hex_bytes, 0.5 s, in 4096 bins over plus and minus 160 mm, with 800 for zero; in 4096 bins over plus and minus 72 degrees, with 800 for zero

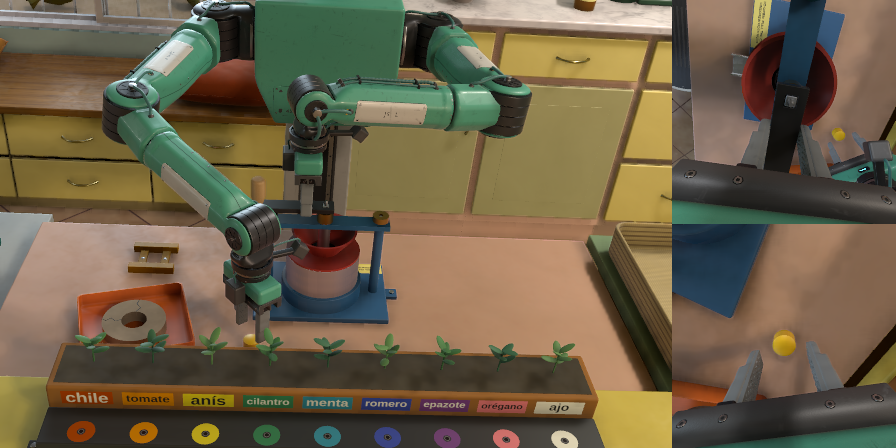R -89 960 1090, 0 100 0, 64 0 -77, 50. L -3 800 1252, 1 100 1, 4 1 -100, 30. Base. Camera 1791, 4 56 83, 100 -6 0

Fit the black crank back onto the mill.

80480A86E8008008008BD8017F981F7F9801800D01800800800
